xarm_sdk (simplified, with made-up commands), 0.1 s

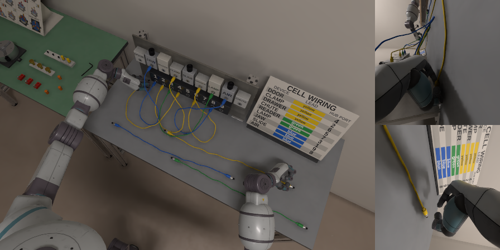R 766 -545 54, 5 -79 -62, 100 0 7, 7, tips 24 39 133, 27 78 136, 8 54 93. L 961 386 7, 73 -31 -61, 33 94 -7, 5, tips 24 -40 132, 27 -78 135, 9 -55 93. Base. Camera 300 -236 1279, 37 20 -91, 46 -89 0
right.set_servo_cartesian([766.3, -544.9, 53.5, 173.5, 51.6, 85.1])
right.set_gripper_position(48)
right.move_thumb(23.9, 38.8, 133.1)
right.move_index(26.6, 77.6, 135.5)
right.move_middle(8.2, 54.2, 93.1)
left.set_servo_cartesian([960.9, 385.6, 6.6, -173.4, 51.8, 165.6])
left.set_gripper_position(37)
left.move_thumb(23.5, -40.5, 132.4)
left.move_index(26.5, -77.7, 135.0)
left.move_middle(8.9, -54.5, 92.6)
base.move(0.0, 0.0, 0.0)

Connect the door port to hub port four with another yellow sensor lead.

right.set_servo_cartesian([767.1, -544.6, 53.3, 173.6, 51.6, 85.2])
right.set_gripper_position(47)
right.move_index(25.9, 77.3, 134.8)
right.move_middle(8.0, 54.7, 92.6)
left.set_servo_cartesian([961.3, 385.7, 2.7, -173.4, 51.7, 165.6])
left.set_gripper_position(26)
left.move_thumb(24.5, -42.0, 133.4)
left.move_index(26.5, -74.2, 135.0)
left.move_middle(8.9, -54.5, 92.7)
base.move(-0.1, 0.1, 0.0)
